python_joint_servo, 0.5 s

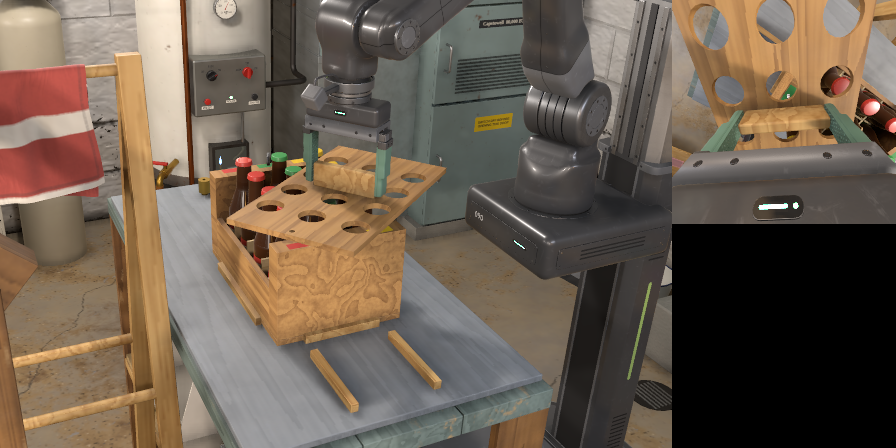R joints -21 32 79 0 68 -17, 557 118 274, 0 1 -100, 61 -80 0, 100. Torso joints 528. Base. Camera 1050 1099 741, -39 -81 -44, -90 43 3
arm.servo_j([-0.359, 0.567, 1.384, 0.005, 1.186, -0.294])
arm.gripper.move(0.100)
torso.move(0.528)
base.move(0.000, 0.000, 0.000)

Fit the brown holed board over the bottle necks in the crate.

arm.servo_j([-0.230, 0.523, 1.405, -0.003, 1.210, -0.804])
arm.gripper.move(0.090)
